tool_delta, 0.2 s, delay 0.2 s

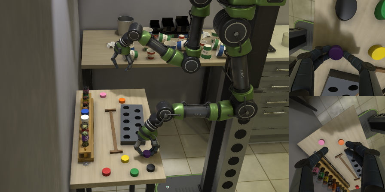R -83 912 1687, 0 100 0, 95 0 -32, 43, tips 0 -31 146, 12 30 146, -12 30 146. L 58 1086 1192, 0 100 0, -96 0 -28, 29, tips 0 22 145, 12 -24 146, -12 -23 147. Base. Camera 1984, 2 54 84, 100 -4 0

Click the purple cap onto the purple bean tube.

R500500500500500500501t500500500i500500500m500500500 L494524454500500500484t500481492i500516495m500516495 B500500500
